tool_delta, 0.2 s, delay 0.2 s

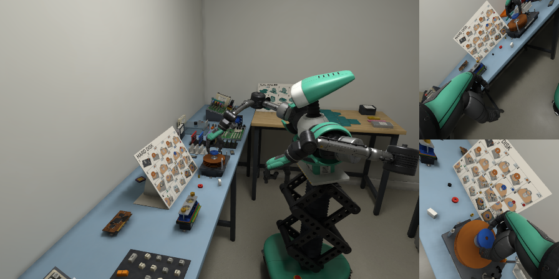R 11 635 1418, 0 100 0, -96 0 -27, 30, tips 15 15 124, 15 77 125, 6 44 66, -10 41 59, -22 41 54. L 244 542 902, 1 100 0, 87 -1 -49, 38, tips 15 -10 125, 15 -83 126, 6 -43 74, -10 -40 66, -22 -39 59. Base. Camera 762, -1 37 93, 100 2 0

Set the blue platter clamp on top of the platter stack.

R501500505499500500485t501505499i501494499m500500500r500500500l501499501 L501500499500500500501t500500500i500500500m500500500r500500500l500500500 B500500500
